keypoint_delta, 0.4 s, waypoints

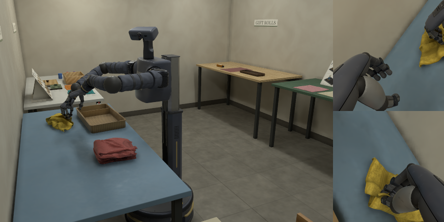R -708 657 1992, 1 100 0, -52 0 -85, 0, tips 15 38 125, 22 51 126, 3 49 126, -12 47 122, -28 48 109. L -587 520 1787, -16 99 2, 98 16 -8, 44, tips 15 -19 124, 21 -77 126, 4 -78 125, -13 -79 122, -28 -80 109. Base. Camera 724, 0 30 96, 100 1 0

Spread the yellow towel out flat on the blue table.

R496483518501500500499500501t505540478i497477488m502487492r500500500l500500500 L481549527470500503482489504t500501500i500501500m500503500r500502500l500502500
